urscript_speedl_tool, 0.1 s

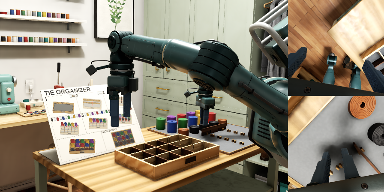R 288 353 1461, 0 100 0, -22 0 98, 23. L -61 201 875, 0 100 0, 21 0 98, 110. Base. Camera 443, 0 16 99, 100 -2 0

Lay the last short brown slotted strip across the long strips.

speedl(in_tool([-0.154, 0.116, -0.005, 0.02, -0.03, -0.69]), a=5) # right
rq_move(202) # right
speedl(in_tool([0.000, 0.000, 0.000, 0.00, 0.00, 0.00]), a=5) # left
rq_move(0) # left
set_base([0.000, 0.000, 0.00])
